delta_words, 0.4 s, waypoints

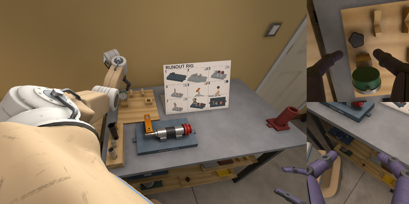R 401 446 125, -54 60 59, 74 0 67, 71, tips 0 -45 146, 0 44 146. L -206 504 662, -1 98 19, 100 -1 7, 53, tips 0 35 146, 0 -34 146. Base. Head 47 43. Camera 1433, 0 68 73, 100 0 0

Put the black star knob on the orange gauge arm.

R right 0 close 1t500499500i500500500 L left 2 down 29 away 5 tipaway 0 open 1t500500500i500500500 B500500500
